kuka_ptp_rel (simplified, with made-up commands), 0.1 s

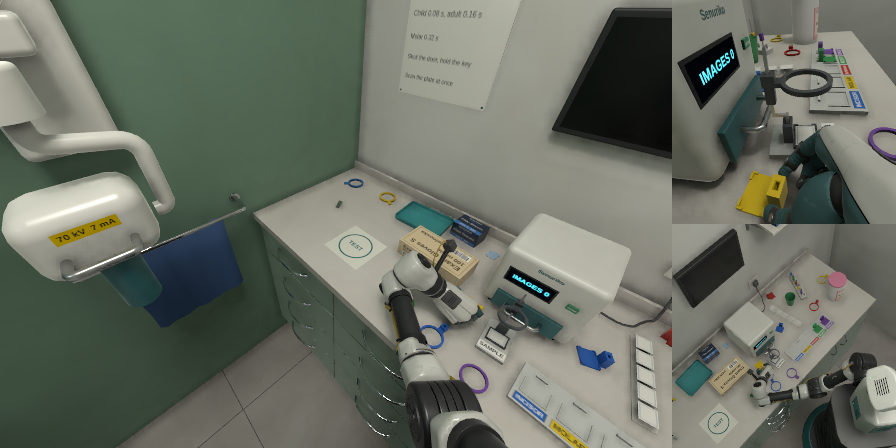R joints 30 -2 55 -52 -102 161, 490 -377 28, 34 -55 -76, -85 -52 0, 18, tips 15 24 125, 15 69 126, 6 44 74, -10 40 66, -22 39 60. Torso joints 456. Base. Camera 77 -5 669, 77 -2 -64, -3 -100 0

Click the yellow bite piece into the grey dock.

GRIP(8.8)
